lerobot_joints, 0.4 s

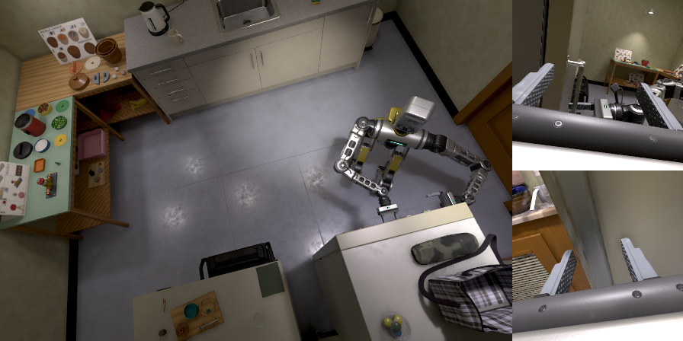R joints 79 13 -98 91 -10 -47 -84, 580 119 84, 83 54 -14, 54 -84 0, 61. L joints 3 71 6 113 -16 36 -79, 450 251 249, 52 -83 20, -85 -53 0, 110. Torso joints 222. Base. Camera 1038 -346 1795, -29 -24 -93, -36 92 -13
{"right_j1.pos": 78.8, "right_j2.pos": 12.7, "right_j3.pos": -97.6, "right_j4.pos": 91.0, "right_j5.pos": -9.6, "right_j6.pos": -46.6, "right_j7.pos": -83.8, "right_grip.pos": 56, "left_j1.pos": 3.3, "left_j2.pos": 71.2, "left_j3.pos": 6.3, "left_j4.pos": 113.4, "left_j5.pos": -15.7, "left_j6.pos": 36.0, "left_j7.pos": -79.2, "left_grip.pos": 100, "t1.pos": 222.1, "forward.pos": 0.0, "left.pos": 0.0, "turn_left.pos": 0.0}

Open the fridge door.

{"right_j1.pos": 78.6, "right_j2.pos": 11.4, "right_j3.pos": -97.5, "right_j4.pos": 88.4, "right_j5.pos": -9.7, "right_j6.pos": -45.3, "right_j7.pos": -83.7, "right_grip.pos": 56, "left_j1.pos": 3.3, "left_j2.pos": 71.2, "left_j3.pos": 6.3, "left_j4.pos": 113.4, "left_j5.pos": -15.7, "left_j6.pos": 36.1, "left_j7.pos": -79.3, "left_grip.pos": 100, "t1.pos": 222.1, "forward.pos": 0.0, "left.pos": 0.0, "turn_left.pos": 0.0}
